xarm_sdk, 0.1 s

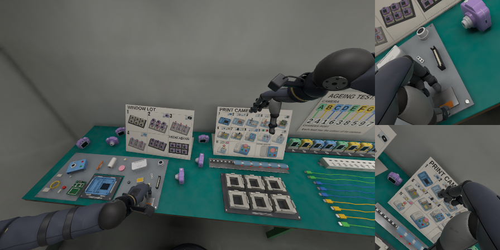R 451 -307 387, 0 0 -100, 100 0 0, 96, tips 15 -12 123, 21 106 124, 4 106 125, -13 107 122, -28 104 102. L 365 145 24, -2 -10 -99, -98 18 0, 15, tips 15 -25 124, 15 -67 125, 6 -44 74, -10 -40 66, -21 -39 60. Base. Camera 134 -9 657, 76 -8 -65, -11 -99 0
right.set_servo_cartesian([450.7, -307.2, 387.1, -180.0, 0.0, 90.0])
right.set_gripper_position(850)
right.move_thumb(14.9, -12.0, 123.1)
right.move_index(21.1, 105.6, 124.2)
right.move_middle(3.9, 106.3, 125.3)
right.move_ring(-12.6, 106.7, 121.6)
right.move_little(-28.2, 104.4, 102.2)
left.set_servo_cartesian([365.3, 145.1, 24.4, 179.9, -6.0, -100.2])
left.set_gripper_position(133)
left.move_thumb(14.7, -25.5, 124.4)
left.move_index(15.2, -67.5, 125.2)
left.move_middle(6.1, -43.6, 74.5)
left.move_ring(-10.2, -40.5, 65.9)
left.move_little(-21.5, -39.0, 59.8)
base.move(0.0, 0.0, 0.0)

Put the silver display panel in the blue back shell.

right.set_servo_cartesian([450.7, -307.3, 387.0, -180.0, 0.0, 90.0])
left.set_servo_cartesian([365.4, 145.2, 16.9, 180.0, -5.9, -100.2])
left.set_gripper_position(128)
left.move_thumb(14.8, -25.6, 124.4)
left.move_index(14.5, -67.7, 125.6)
left.move_middle(6.0, -43.5, 74.5)
left.move_ring(-10.2, -40.5, 65.6)
left.move_little(-21.6, -39.0, 59.7)
